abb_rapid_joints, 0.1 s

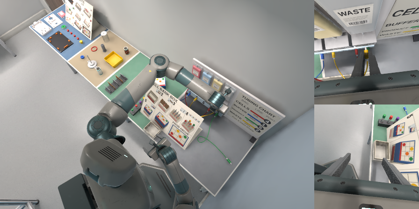R joints 21 3 -65 133 -142 97 -15, 251 183 963, -11 62 -77, 97 23 5, 104. L joints 90 27 -100 96 -112 78 89, 704 128 1023, 33 9 -94, 27 -96 1, 13. Torso joints 823. Camera 190 -171 2148, 17 42 -89, 85 -52 -8
T_ROB_R: MoveAbsJ [20.8,2.9,-64.7,133.1,-141.6,97.5,-14.9], vmax, fine, tool0;
T_ROB_R: g_MoveTo 104.3;
T_ROB_L: MoveAbsJ [89.7,26.6,-100.3,95.6,-111.6,78.2,88.8], vmax, fine, tool0;
T_ROB_L: g_MoveTo 12.5;
Set_torso [823.4];

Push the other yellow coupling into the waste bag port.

T_ROB_L: MoveAbsJ [89.6,26.5,-100.2,94.6,-111.4,77.8,87.9], vmax, fine, tool0;
T_ROB_L: g_MoveTo 0.0;
